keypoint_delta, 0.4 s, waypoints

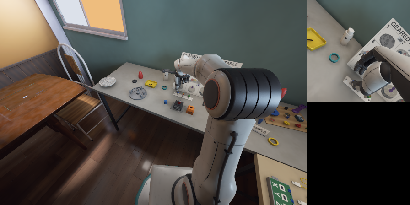R 187 555 685, 4 100 0, 28 -2 96, 31, tips 21 40 177, 34 92 178, 9 93 178, -14 57 94, -30 56 85. Camera 635, 0 73 68, 100 0 0

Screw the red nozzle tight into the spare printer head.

R555510471488498504492500493t500500500i500500500m500500500r500500500l499500499
